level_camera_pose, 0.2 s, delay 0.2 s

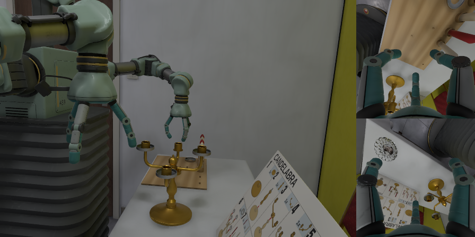R -170 155 536, 0 100 0, 10 0 99, 142, tips 0 -82 147, 71 41 147, -71 41 147. L 18 281 1154, -1 100 -1, 60 1 80, 69, tips 0 42 146, 37 -21 147, -37 -21 146. Base. Camera 464, 1 17 99, 100 -4 0
R458539384500600500510500599142t500500500i500500500m500500500 L504570538499600499560501580069t500500500i500500500m500500500 B500500500

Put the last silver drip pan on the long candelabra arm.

L514579565500600500557501582069i501500500
